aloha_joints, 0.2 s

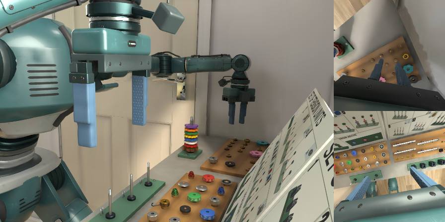R joints 89 43 -62 116 -78 115 -105, 379 -174 235, 0 0 -100, 0 -100 0, 110. L joints 70 81 -66 81 87 -94 -44, 413 550 101, -1 -2 -100, 70 72 -2, 34. Torso joints 323. Base. Camera 589 -485 326, -40 90 -19, 91 41 2
[1.219, 1.411, -1.154, 1.419, 1.523, -1.644, -0.776, 0.31, 1.550, 0.757, -1.078, 2.017, -1.366, 2.005, -1.841, 1.00, 0.323, 0.000, 0.000, 0.000]

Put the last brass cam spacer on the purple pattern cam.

[1.269, 1.286, -1.245, 1.135, 1.477, -1.577, -0.737, 0.31, 1.549, 0.757, -1.079, 2.017, -1.367, 2.004, -1.841, 1.00, 0.324, 0.000, 0.000, 0.000]
